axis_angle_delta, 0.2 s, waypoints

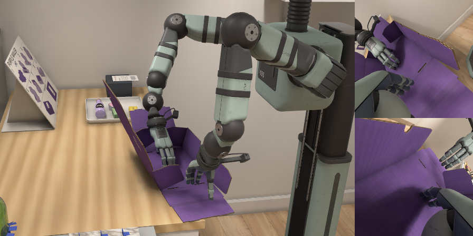R 434 -52 803, 1 -2 -100, -16 99 -3, 81, tips 12 -21 97, 18 105 94, 4 108 92, -11 105 93. L 373 202 848, -2 5 -100, -18 98 6, 81, tips 12 11 103, 18 -89 104, 3 -90 105, -11 -91 102. Base. Camera 701 1271 1530, -21 -90 -39, -98 21 3

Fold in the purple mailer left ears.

right position: -0.2 -0.3 -1.0; rotation: -0.97 0.18 -0.16 1.6; thumb: 0.0 0.8 0.4; index: 0.0 -0.9 0.5; middle: -0.1 -0.3 0.2; ring: 0.0 0.0 0.0
left position: -7.4 3.8 0.4; rotation: 0.34 0.24 -0.91 0.6; thumb: 0.0 0.0 0.0; index: 0.0 0.0 0.0; middle: 0.0 0.0 0.0; ring: 0.0 -0.1 0.0
base: 0.0 0.0 0.0
